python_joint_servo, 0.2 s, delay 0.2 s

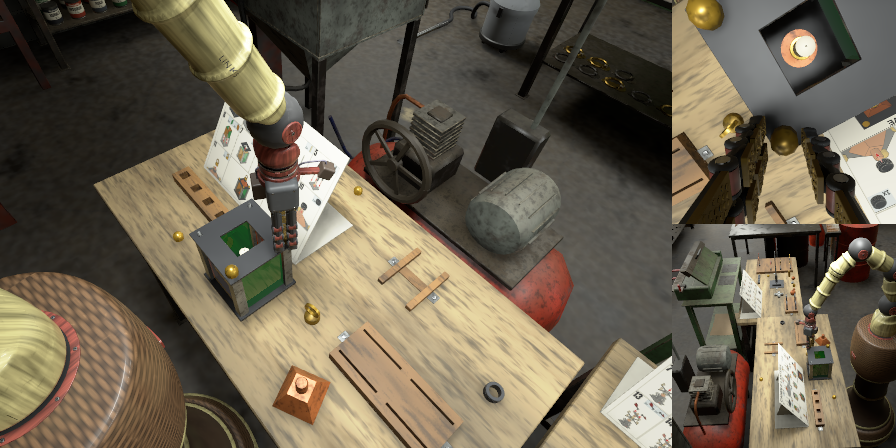R joints 10 8 39 105 -1 28 -151, 482 -77 200, 0 0 -100, 62 78 -1, 31. Torso joints 351. Camera 139 -424 863, 51 34 -79, 61 -79 6
arm.servo_j([0.168, 0.138, 0.689, 1.826, -0.009, 0.486, -2.632])
arm.gripper.move(0.031)
torso.move(0.351)

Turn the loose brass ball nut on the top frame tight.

arm.servo_j([0.169, 0.139, 0.688, 1.825, -0.007, 0.490, -2.583])
arm.gripper.move(0.020)
